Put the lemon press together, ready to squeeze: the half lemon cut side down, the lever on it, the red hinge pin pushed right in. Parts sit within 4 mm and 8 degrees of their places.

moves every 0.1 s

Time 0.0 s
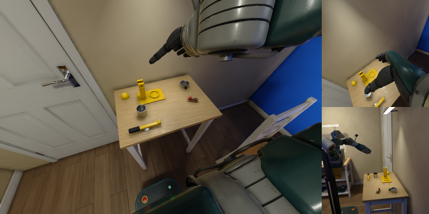C551 R507537333439567543558500582096t515488623i521606624m504606625r487607622l472604602e602505282

R499500498
R499497498
R499491499e502495500
R499483499e502486500
R499477498e502481500
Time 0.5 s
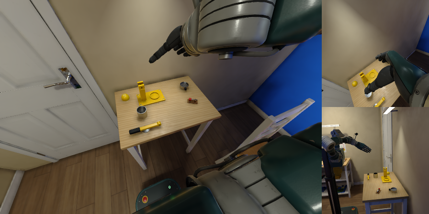C551 R507537333439567542558501582096t515488623i521606624m504606625r487607622l472604602e602506281

R499472498e502480499
R499474498e502481499
R499478498e502482500
R499480498e503482500
R499479499e503482500
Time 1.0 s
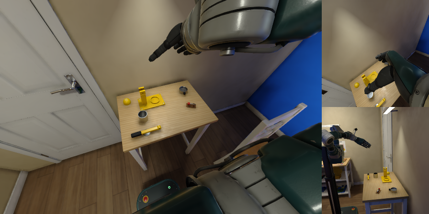C551 R507536333439567542558501582096t515488623i521606624m504606625r487607622l472604602e602506281

R499479498e503482500
R499478498e502482500
R499481498e503483501
R499487499e503485502
hold
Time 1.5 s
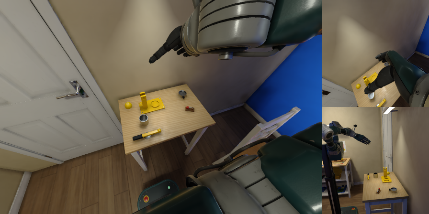C551 R507537333439567542557500582096t515488623i521606624m504606625r487607622l472604602e602506281

hold
hold
hold
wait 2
R499500498499500501500
R499503497496501505500
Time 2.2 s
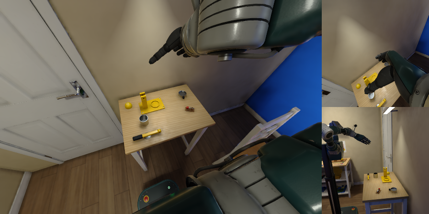C551 R507538333439567542558501582096t515488623i521606624m504606625r487607622l472604602e602505282

R499507496492502510500e508508497
R498510495488503514500e510509495
R496512494485503519500e510514495
R494513493481505524500e513517495
R493513491476507528500e515520494
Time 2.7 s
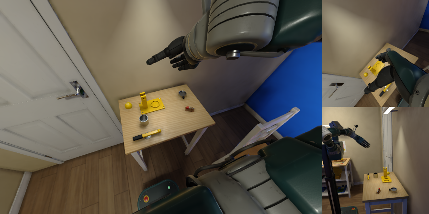C551 R505543330423555532557537574096t515488623i521606624m504606625r487607622l472604602e606510280

R490510489472508533500e516523494
R488507489468510538500e517527495
R486502489464512541500e517529496
R486497490460514544500e516533497
R486490494455515547500e515536499
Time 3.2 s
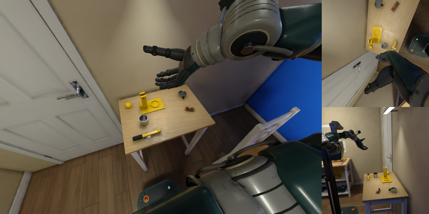C551 R498544325405510530517596521096t515488623i521606624m504606625r487607622l472604602e614522277

R487484499451515550500e513540502
R490481505446516551500e511542504
R494480512442515551500e508543507
R498482519439514550500
R501487526437513549500
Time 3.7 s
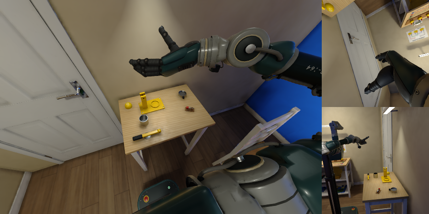C551 R495533331429479567433548444096t515488623i521606624m504606625r487607622l472604602e618540279

R501495532435512548500
R501505536434511546500
R498518537433510544500e491537521
R494528535434509540500e489532522
R490538530437509536500e485527523
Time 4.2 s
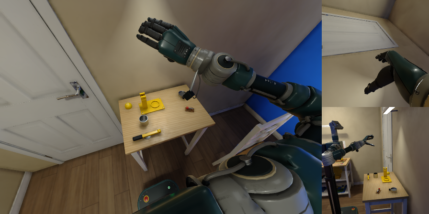C551 R497542350445528579435426481096t515488623i521606624m504606625r487607622l472604602e614559288

R487548524439509531500e484522522
R485554516442510526500e483519521
R483556507445511521500e484514520
R483557499450511516500e483509519
R484556493455511512500e484507517
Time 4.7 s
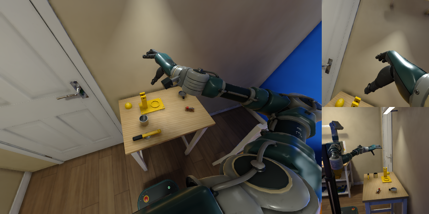C551 R489571356435566538476434572096t515488623i521606624m504606625r487607622l472604602e606568300

R486553489460511507500e485505516
R488546486465511504500e486503515
R490540484471510501500e486502514
R493533484477508499500e489501511
R496526486482506498500e491499508
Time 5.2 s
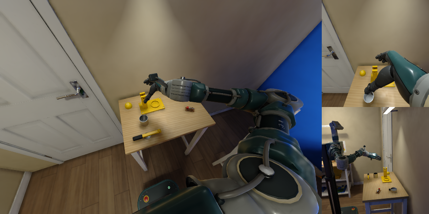C551 R483595348434575508496487599096t515488623i521606624m504606625r487607622l472604602e598570307

R498519489487505498500e495500505
R499511492492504499500e497499503
R499505495
R498501497499500499500
hold
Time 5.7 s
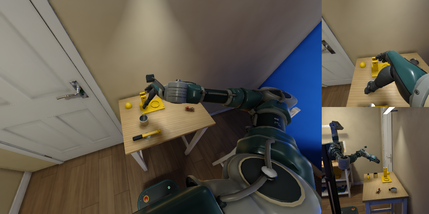C551 R483601345436577501502500600096t515488623i521606624m504606625r487607622l472604602e596570309

R499499499
hold
hold
hold
R499498498
hold
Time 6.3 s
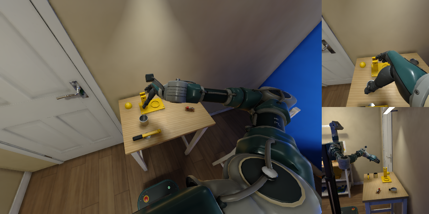C551 R483600345436577501501500600096t515488623i521606624m504606625r487607622l472604602e596570310

hold
R499500498
hold
Ri501500500r500489501l500498501
Ri502500500m501500500r500458494l502476507
Ri502500500m502500500r502436467l506446496
Rm502500500r503449447l507439468
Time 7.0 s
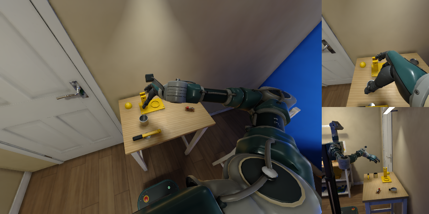C551 R483600344436577500501500600096t515488623i523606624m505606625r488551603l476564606e596570310

Rr502476456l504462454
Rl502488463
Rl500499486
Ri501498501r500501495l501500494
R500506498t500506501i501492501m500494500
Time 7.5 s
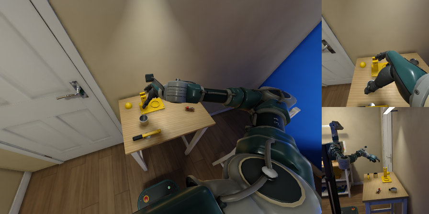C551 R483600344436577500501500600096t515488623i523605624m506606625r490540569l478538562e596570310

R501516498500500501500t500511501m500488500
R502529498500500503500t500508501r500500499
R503540498501500507500t500506500i500496500m500495500
R503547497501500511500t500505501m500499500
R502551497501499513500t500512501i499493501m500496500r500500498l500501498
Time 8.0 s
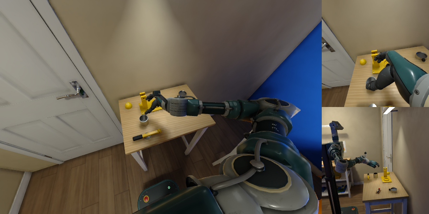C551 R484619344427569501501500600080t515500625i524595626m506595625r490540566l479539559e599577304

R500551498501499513500t499500500i500499500m500499500r501500500l500500501
R498548498500500511500t500497500r500500501l500500501e499527485
R496538497500500508500t500494499r500500501e496523489
R495526498
R496515499
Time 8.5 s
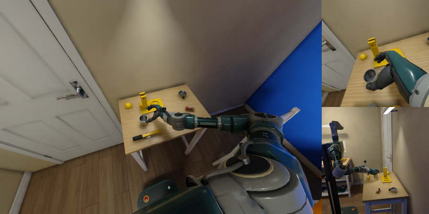C551 R482639343418558500500500600080t515499624i524594626m506594625r490540566l479539560e598590297

R497507499
R499503499
hold
hold
hold
R493509498t500504500i500497500m500497500
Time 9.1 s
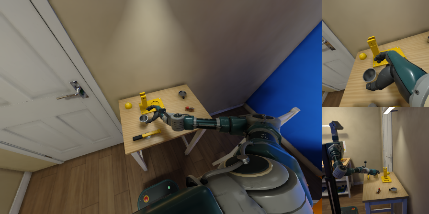C551 R482640343418558500500500600080t515499624i524594626m506594625r490540566l479539560e598592297

R488520498500500501500t500506500i500496500m500495500
R486524498t500506500i500496500
R487521498t500506500i500496500m500495500
R491515499t500505500i500496500m500495500
R494509499t500505500i500496500m500495500
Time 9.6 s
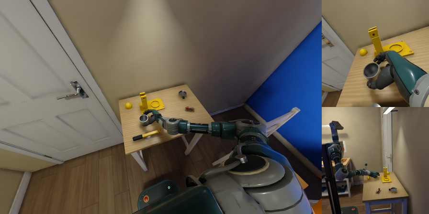C551 R476651343418557500500500600065t515507624i524588626m506587625r490540566l479539560e592601295

Rt500505500i500496500m500495500
R499501499t500499500i500495500m500495500
Rt500498500i500495500m500495500
Rt500498500i500495500m500495500
Ri500495500m500495500
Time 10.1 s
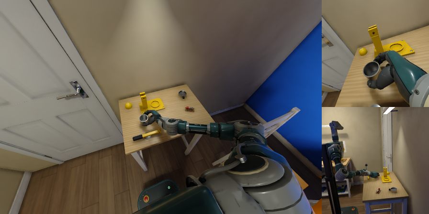C551 R475652343418557500500500600057t515508624i524581626m506580625r490540566l479539560e591602295

Ri500495500m501500500
Ri500495500m500501500
Ri500495500
Rt500507500i500497499m500496499r500500499l500500499
Rt501515499i499495499m500492498r500500497l500500497
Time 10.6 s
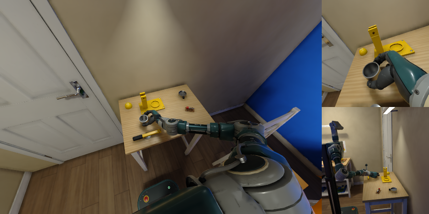C551 R475652343418557500500500600055t515507624i524576626m506579625r490540566l479539560e591602295

Rt501521499i499493499m500490498l501500497
Ri499492499r500500497
R500498499t501519498i499490498m500491498r500500497l501501497
R501492502
R503485506500501500500r500500497e505487508
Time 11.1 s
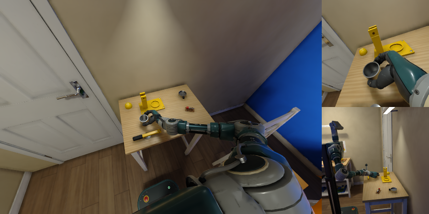C551 R476651343418557500500500600052t515510624i524576625m506577625r490540561l479540555e591601296

R509479516500502500500i499490499r500500497l500500498
R516476525500505500500
R525478532500509500500r500501497l500500498
R530483535500513500500
R527491538501515500500e504493501
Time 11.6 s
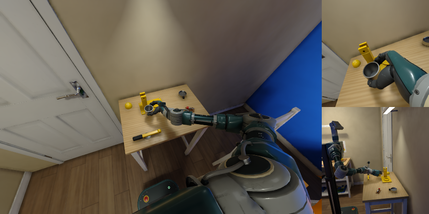C551 R486641358419557510513501599052t515510624i524576626m506577625r490541557l479540552e596593298

R521499540501515500500t502519498r499501499l500501499
R512505542500514500500
R506509540500512500500
R501509531500507500500r500501499l500501499
R500507520500503500500
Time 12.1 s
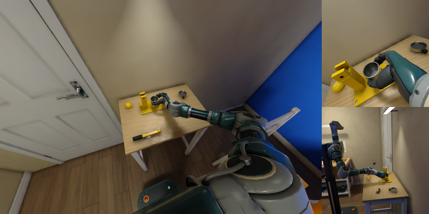C551 R492643378423557527534500594052t515510624i524576626m506577625r490542557l478541552e590596301

R500503510
R500501504
hold
R499500499
hold
hold
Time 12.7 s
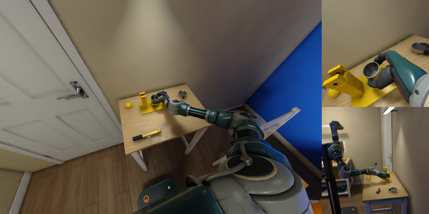C551 R492645383423557528535501594052t515510624i524576626m506577625r490542556l478542551e588597302

hold
R499500498
R499502497500501501500e500500500
R499504497
R500504498
R500504498
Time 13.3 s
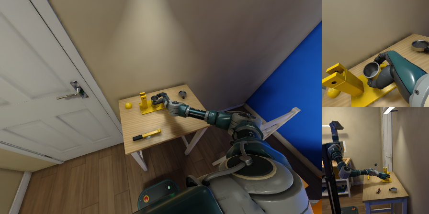C551 R492647382423556529536501593052t515510624i524576626m506577625r490542556l478542551e588598302

R500505499
R500505499
R500505499
R499505499
R499499499
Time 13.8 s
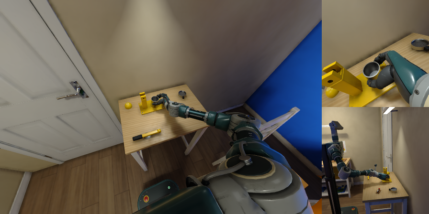C551 R492649382422556529535501594052t516510624i524576626m507576625r490542556l478542551e587599302

R498498499
hold
hold
R500498498
hold
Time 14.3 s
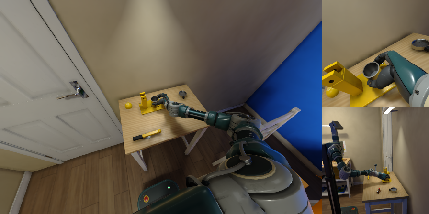C551 R492648382423556529535501593052t515510624i524576626m507576625r490542556l478542551e587599302

R499499499
R499499499501499500500
R499499499502499500500
R500501498
R499502498
